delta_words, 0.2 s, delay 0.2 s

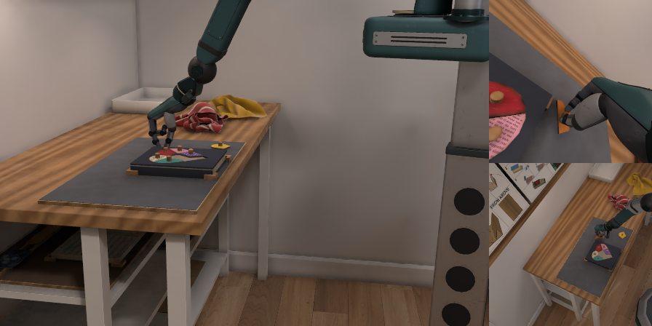R -221 375 1554, 0 100 0, -95 0 30, 0, tips 15 36 125, 16 59 126, 7 43 71. Camera 1207, 0 26 96, 100 -1 0

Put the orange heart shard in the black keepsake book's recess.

R right 4 up 28 near 6 ccw 1 tipleft 1t500504499i501496499m500500498
